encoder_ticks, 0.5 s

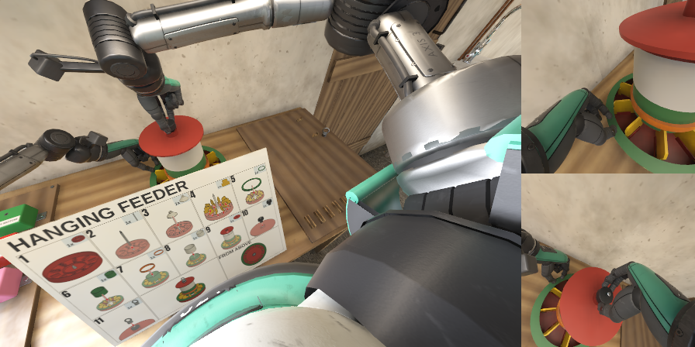R joints 112 27 -104 104 68 -82 94, 513 -37 242, 1 1 -100, 97 -26 1, 27, tips 15 24 124, 24 66 125, 6 67 125, -10 42 56, -22 42 51. L joints 75 30 -87 61 113 -46 -15, 586 60 59, -27 -32 -91, -78 62 2, 6, tips 15 -32 124, 16 -61 126, 6 -44 74, -10 -40 66, -21 -39 60. Torso joints 320. Base. Head -31 50. Camera 88 -40 518, 50 -33 -80, -52 -85 3
3328,2357,867,3228,2821,1115,3119,27,15,24,124,24,66,125,6,67,125,-10,42,56,-22,42,51,2899,2390,1063,2744,3328,1525,1877,6,15,-32,124,16,-61,126,6,-44,74,-10,-40,66,-21,-39,60,320,0,0,2048,1690,2620

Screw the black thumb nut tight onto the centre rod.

3301,2194,877,3034,2923,856,3468,12,18,47,118,22,55,122,5,58,121,-11,42,56,-21,42,51,2898,2388,1062,2742,3328,1525,1877,6,14,-32,124,15,-62,125,6,-44,75,-10,-41,66,-21,-39,60,320,0,0,2048,1690,2620
